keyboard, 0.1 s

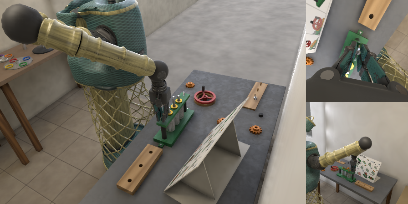R -27 697 842, 0 100 0, -92 0 39, 13. Base. Camera 862, -6 59 81, 100 10 0

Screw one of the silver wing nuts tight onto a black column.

> f3 x13
